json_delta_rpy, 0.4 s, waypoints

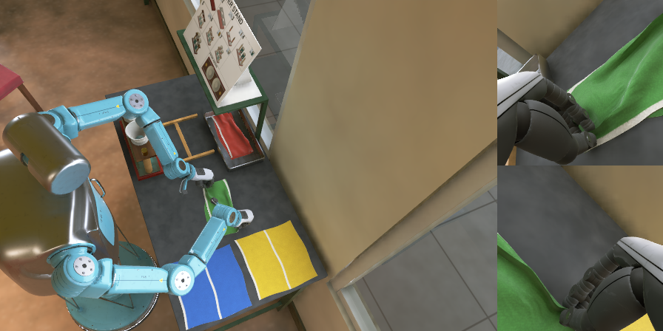R 602 -124 24, -10 0 -100, 100 0 -10, 0, tips 14 28 123, 20 41 122, 4 41 122. L 529 94 15, 5 0 -100, -100 -1 -5, 0, tips 17 -41 123, 23 -55 124, 5 -54 123. Base. Camera 271 -611 1500, 27 43 -86, 92 -38 10

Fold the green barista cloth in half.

{"right": {"position": {"x": 0.4, "y": 0.2, "z": 0.0}, "rotation": {"roll": 0.2, "pitch": -0.6, "yaw": 0.0}, "thumb": {"thumb_x": 3.3, "thumb_y": 24.6, "thumb_z": -8.8}, "index": {"index_x": -2.2, "index_y": -12.6, "index_z": -7.2}, "middle": {"middle_x": 0.6, "middle_y": -3.5, "middle_z": -2.2}}, "left": {"position": {"x": 4.6, "y": 0.2, "z": 13.0}, "thumb": {"thumb_x": 2.1, "thumb_y": -22.8, "thumb_z": -10.2}, "index": {"index_x": -2.7, "index_y": 16.5, "index_z": -6.9}, "middle": {"middle_x": -0.1, "middle_y": 6.2, "middle_z": -2.9}}, "base": {"forward": -0.1, "left": -0.4, "turn_left": 0.0}}
